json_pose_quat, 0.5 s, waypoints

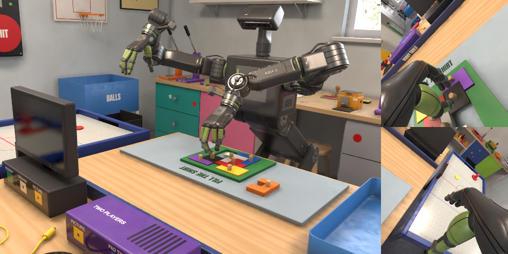R 516 -237 261, 0 0 -100, 100 0 0, 96, tips 15 -12 123, 21 106 124, 4 106 125, -13 107 122, -28 104 102. L 560 170 61, 5 6 -100, -100 5 -4, 25, tips 15 -25 124, 24 -64 126, 7 -65 125, -10 -41 63, -22 -40 57. Base. Camera 1426 849 436, -72 -64 -27, -67 74 4
{"right": {"position": [0.516, -0.237, 0.261], "rotation": [0.001, -0.707, -0.707, 0.001], "gripper": 0.096, "thumb": [0.015, -0.012, 0.123], "index": [0.021, 0.106, 0.124], "middle": [0.004, 0.106, 0.125], "ring": [-0.013, 0.107, 0.122], "little": [-0.028, 0.104, 0.102]}, "left": {"position": [0.560, 0.170, 0.061], "rotation": [0.036, -0.690, 0.723, 0.004], "gripper": 0.025, "thumb": [0.015, -0.025, 0.124], "index": [0.024, -0.064, 0.126], "middle": [0.007, -0.065, 0.125], "ring": [-0.010, -0.041, 0.063], "little": [-0.022, -0.040, 0.057]}, "base": [0.000, 0.000, 0.000]}

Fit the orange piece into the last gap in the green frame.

{"right": {"position": [0.515, -0.237, 0.262]}, "left": {"position": [0.579, 0.245, 0.087], "rotation": [0.024, -0.849, 0.528, -0.006], "thumb": [0.015, -0.026, 0.125], "index": [0.024, -0.066, 0.126], "middle": [0.007, -0.067, 0.125], "ring": [-0.010, -0.041, 0.065], "little": [-0.021, -0.039, 0.058]}}
